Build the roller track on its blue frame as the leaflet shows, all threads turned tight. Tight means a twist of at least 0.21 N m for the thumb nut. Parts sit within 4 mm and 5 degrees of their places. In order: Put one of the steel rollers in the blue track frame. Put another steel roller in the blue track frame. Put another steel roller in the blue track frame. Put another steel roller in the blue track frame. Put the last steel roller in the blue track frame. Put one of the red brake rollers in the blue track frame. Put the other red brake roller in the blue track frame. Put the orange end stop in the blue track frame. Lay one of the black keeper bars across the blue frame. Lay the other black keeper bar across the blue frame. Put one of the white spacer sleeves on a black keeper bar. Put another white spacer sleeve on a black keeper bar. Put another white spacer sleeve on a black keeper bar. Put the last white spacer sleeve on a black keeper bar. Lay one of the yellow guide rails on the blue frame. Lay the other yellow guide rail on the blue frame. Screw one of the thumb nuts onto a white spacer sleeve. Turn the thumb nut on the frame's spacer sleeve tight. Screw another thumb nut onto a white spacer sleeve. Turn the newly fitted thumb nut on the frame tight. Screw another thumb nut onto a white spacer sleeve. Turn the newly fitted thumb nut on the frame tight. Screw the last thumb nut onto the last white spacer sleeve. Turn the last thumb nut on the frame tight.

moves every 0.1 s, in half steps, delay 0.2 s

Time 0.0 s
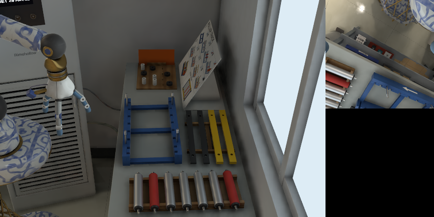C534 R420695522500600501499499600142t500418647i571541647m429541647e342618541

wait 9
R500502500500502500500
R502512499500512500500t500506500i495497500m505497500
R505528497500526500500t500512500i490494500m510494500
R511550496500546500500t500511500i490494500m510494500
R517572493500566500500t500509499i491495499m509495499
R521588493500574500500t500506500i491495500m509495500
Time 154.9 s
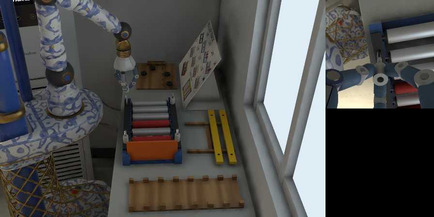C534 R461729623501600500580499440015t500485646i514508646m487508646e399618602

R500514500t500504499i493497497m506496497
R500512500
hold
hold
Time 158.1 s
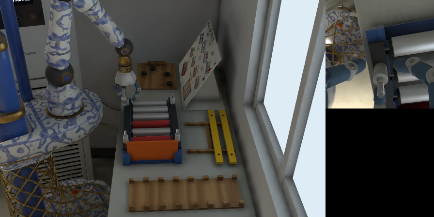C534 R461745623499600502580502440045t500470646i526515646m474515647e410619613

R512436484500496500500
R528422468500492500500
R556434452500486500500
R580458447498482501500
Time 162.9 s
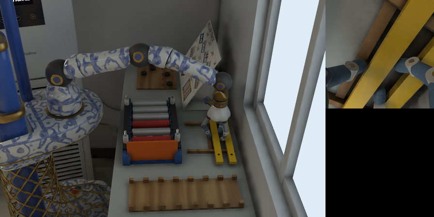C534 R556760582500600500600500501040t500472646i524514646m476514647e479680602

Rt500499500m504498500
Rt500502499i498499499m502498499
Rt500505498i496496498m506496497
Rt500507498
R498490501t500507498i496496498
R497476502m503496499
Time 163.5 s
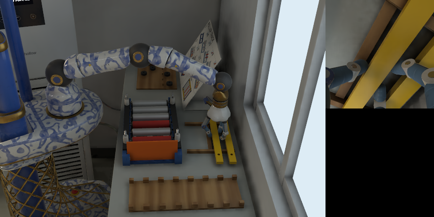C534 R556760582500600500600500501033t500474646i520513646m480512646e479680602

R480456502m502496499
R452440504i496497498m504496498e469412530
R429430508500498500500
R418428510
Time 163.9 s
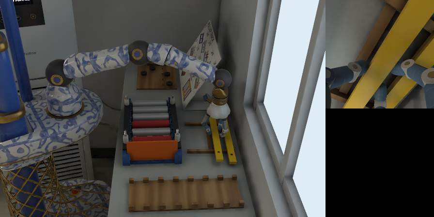C534 R551752582501600500600499501032t500474646i520513645m481512646e475669605

R415430509501498502500
R413434508
R406442510499498503500
R401452508
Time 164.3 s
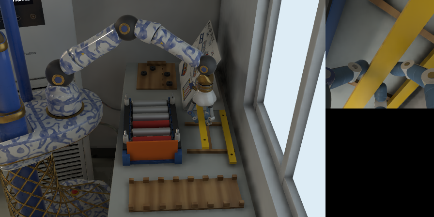C534 R534738584501600501600499502031t500474646i519513645m482512645e461647610

R398462510499498503500i498496499
R395472509
R393480510
R393488510501498502500
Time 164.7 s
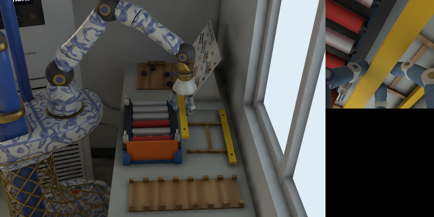C534 R513730586501600500600499503031t500474646i519512645m482512645e444632612

R393492510
R392496509499498503500
R390498510
R390500510
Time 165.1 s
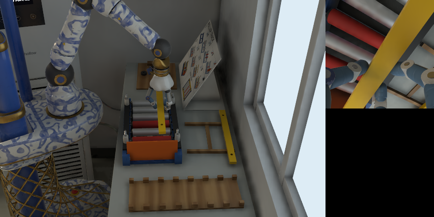C534 R494729588502600501600498504031t500474646i519512645m482512645e424622610

R397504508
R407510507499498503500
R434516505
R464520502
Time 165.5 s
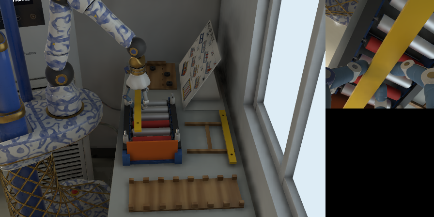C534 R472729591501600501600499505031t500474646i519512645m482512645e405618604

R488518500
R496510500501500502500
hold
hold
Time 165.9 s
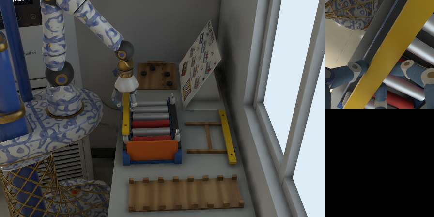C534 R465733591500600501600500506031t500474646i519512645m482512645e403618603

hold
R502500499500502504500
R502504499500502507500
R502508499
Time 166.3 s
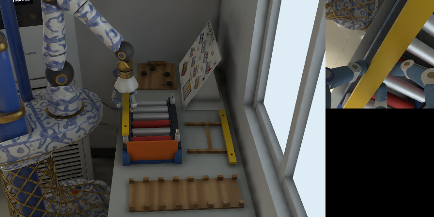C534 R464733591499600501600501505031t500474646i519512645m482512645e404618604

R500510500i497497499
R499510498
R500510500
R500506500
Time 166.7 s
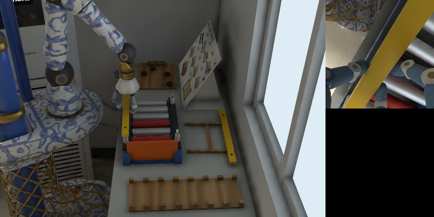C534 R464736591497600501600503505031t500474646i519512645m482512645e407618605

hold
hold
R500504500
R498512501
R498516501
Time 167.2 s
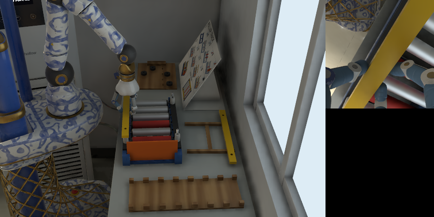C534 R464737591497600501600503505031t500474646i519512645m482512645e408618605

R500518500
R500518500
R500516500
hold
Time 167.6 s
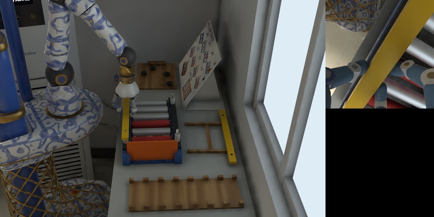C534 R464740591497600501600503505030t500474646i518512645m482512645e412619606

R500506500
hold
hold
hold
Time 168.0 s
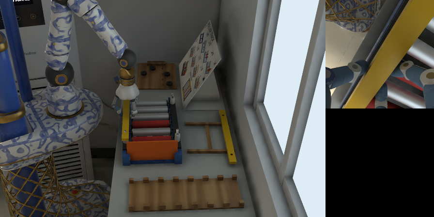C534 R464742591497600501600503505028t500475646i517512645m484512645e413619607

R503498501
hold
R502498499
R501500497
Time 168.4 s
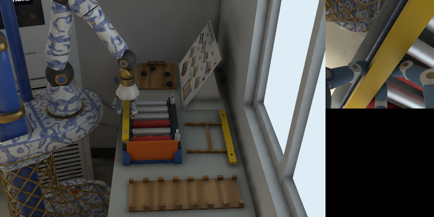C534 R464741591497600501600503505028t500474646i517512645m484511644e413619607

R499500498
R497500499
hold
R498500501
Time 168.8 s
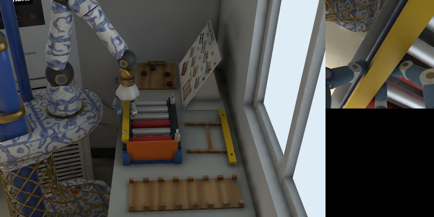C534 R464742591497600501600503505028t500475646i517512645m484512645e413619607

R498500504
hold
R499498503
R502498503
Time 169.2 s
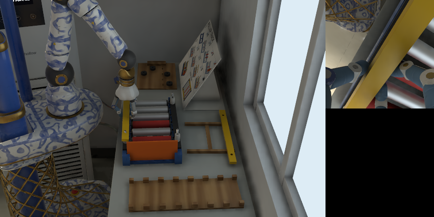C534 R464742591497600501600503505028t500475646i517512645m483512645e413619606

R504500502
hold
R504498500
R503498498
R502500496
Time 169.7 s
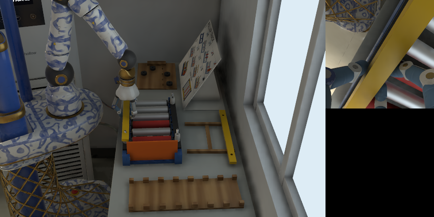C534 R464742591497600501600503505028t500475646i516512645m483511645e413619607

R499502498
R498502501
hold
R500500500
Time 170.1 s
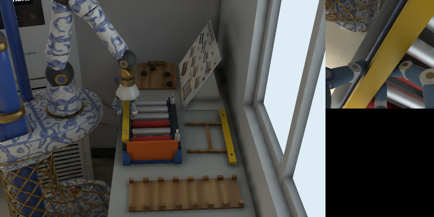C534 R464742591497600501600503505028t500475646i517511645m484511645e413619607

hold
hold
R500502500
R500504500
R500504500
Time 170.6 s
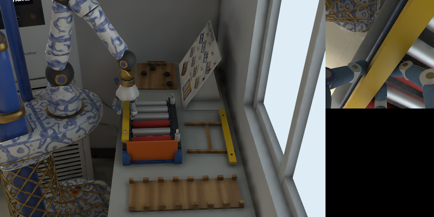C534 R464742591497600501600503505028t500475646i517511645m484511645e414619607

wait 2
Ri499497499m502497499
Rt500503499i502499500m499499500
Rt500496500i508503501m492503501
Rt500492500i512505502m488505502
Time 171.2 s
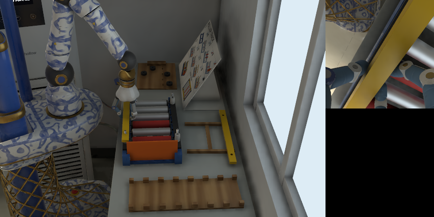C534 R464743591497600501600503505028t500475646i517512645m484512645e414619607

Rt500492500i512505502m488505502
Ri507503501
hold
Rm499500500
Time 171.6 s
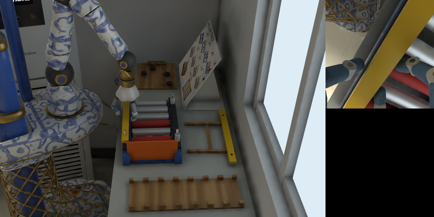C534 R464743591497600501600503505050t500466646i529516647m472517647e414619607

R500496500
R500480500t500501500
R506462499
R536446491501500497500
R571438483500502496500
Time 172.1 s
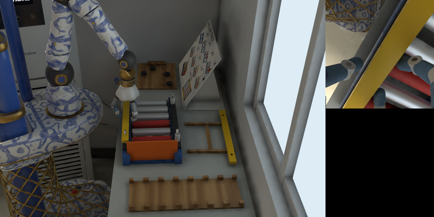C534 R465739591497600501600503505052t500466646i530517647m471517647e411619606

R593440481499502494500
R600448482500502493500
R608468491
R612492503500500496500
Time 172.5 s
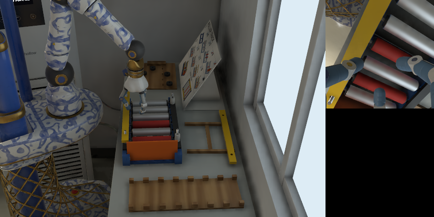C534 R479728588501600500600499504051t500467646i530517647m471517647e416620607

R612516514500500493500
R610530520500502491500
R610538523500502491500
R609542525501502490500
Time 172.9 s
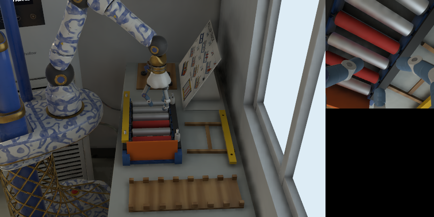C534 R505728589504600501600496503051t500467646i530517647m471517647e435627612

R608542524500502488500
R608542524500502488500e577560518
R609544525
R609544525500500491500
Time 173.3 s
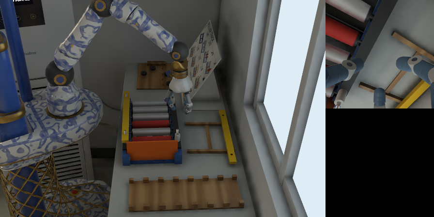C534 R528736594510600500599490502051t500467646i530517647m471517647e452638615

R608544524501502490500
R605542523501502490500
R600540521500502491500
R591536517500502491500
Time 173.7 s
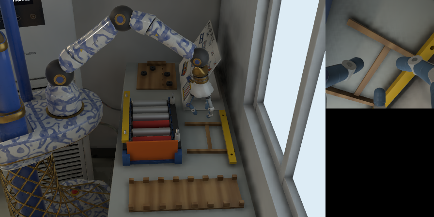C534 R548744598514599500599486501051t500467646i530517647m471517647e467655616

R568528514
R543518507501500495500
R521508504
R507502500500500496500
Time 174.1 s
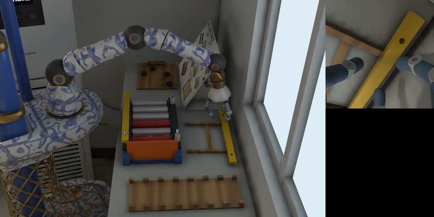C534 R564751602517599500599483500051t500467646i530517647m471517647e476671614

hold
hold
R500498488500500500500t500502500i497499500m503499500
R502498471t500503500i495498499m505497499
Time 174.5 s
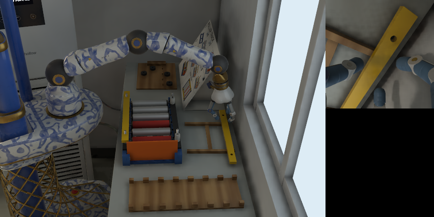C534 R566751602519598500598481500051t500467646i530517647m471517647e476671614

R502500443499500503500t500510497i486492495m514492495
R505504424t500502500i497498499m503498499
R505508421501500502500t500498501i503501501m497502501
R503514434
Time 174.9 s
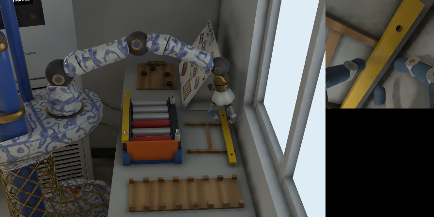C534 R567752592518598500598482501033t500474645i520512644m480512644e477674608

R504524459
R506532478i501501501
R505532493
R505524497
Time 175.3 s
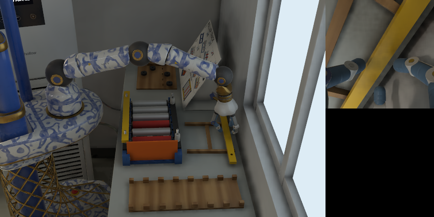C534 R568756582517599500599483501045t500469647i526515646m474515646e479680601

R503512501
hold
hold
R500500500
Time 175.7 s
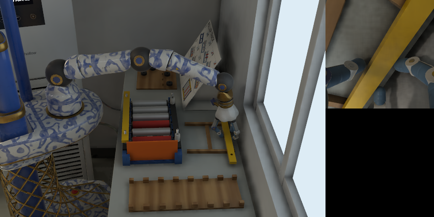C534 R568760582517599500598483501045t500469647i526515647m474515646e479683600

Rt500503500i497498500m502499500
Rt500505500i495497500m504498500
Rt500505500
Rt500505500i495497500m504498500
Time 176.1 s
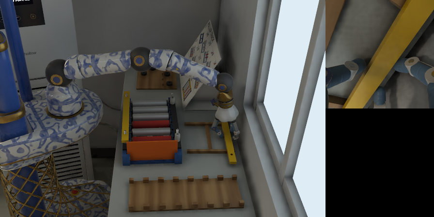C534 R568760582517598500598483501041t500472647i524514647m475514646e480683600

Rt500500499m504498501
Rt500502499i497498499m501499500
Rt500506498i494496497m505496498
Rt500507498i493496497m505496497
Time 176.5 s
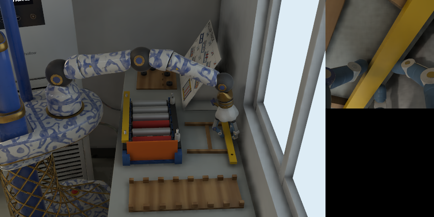C534 R568760582517598500598483501035t500473647i521513647m479513647e480683600

R500496500t500507498i494495497m505496497
R498484501t500507498
R493470500
R467456498
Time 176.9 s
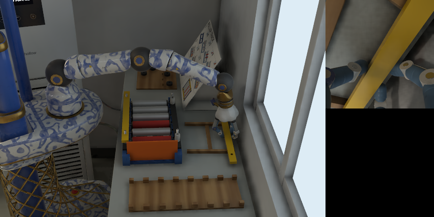C534 R568759582517598500598483501031t500474647i518512646m481512645e479682601

R439444498500498500500
R418440498
R411442498501498502500
R409446502501498502500e437404522
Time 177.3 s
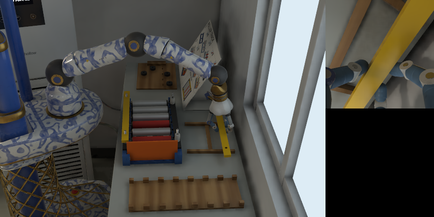C534 R557748581518598501598482501030t500474647i517512646m481512645e472663605

R410448508499496503500
R409452518
R407456523499498503500
R408462532501498502500
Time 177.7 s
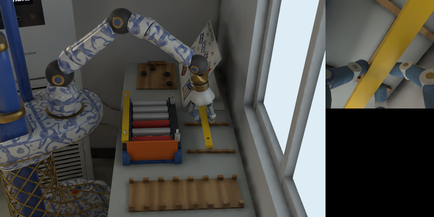C534 R539738583518598501598482503030t500474647i517512646m481512645e458643609

R412468539
R419478539499498503500
R430486535499498503500
R456500523
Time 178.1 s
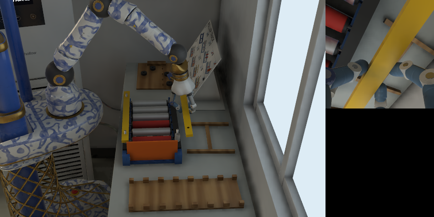C534 R518731591518598501598482504030t500474647i517512646m481512645e441630612

R479510512
R495510503
R498504501
hold
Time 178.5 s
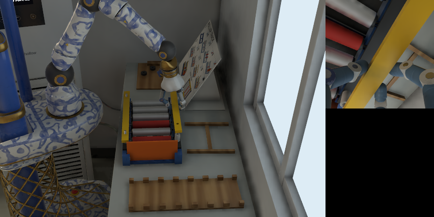C534 R514733593518598502598482504030t500474647i517512646m481512645e437628613

hold
R502500499500500504500
R502502499500500509500
R504504500501500513500
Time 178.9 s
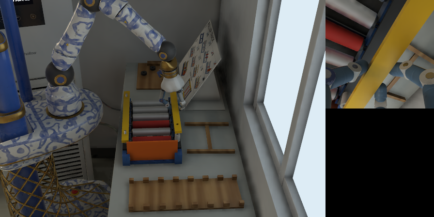C534 R514733593515599502599485504030t500474647i517512646m481512645e437628613

R503504501501500513500
R502506499
R502508499
R500510500
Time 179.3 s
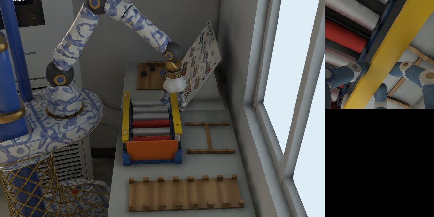C534 R514734593508600502600492504030t500474647i517512646m481512645e442631613

R500510500
R500506500
hold
hold
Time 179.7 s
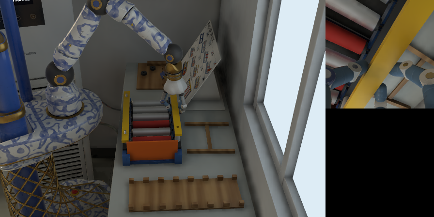C534 R514736593508600502600492504030t500474647i517512646m481512645e443631613

R500504500
R500510500
R500516500501498502500
R498518501
R500516500
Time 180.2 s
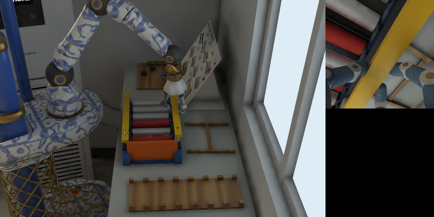C534 R514738593508600502600492504030t500474647i517512645m481512645e444632613

R500514500
hold
hold
hold
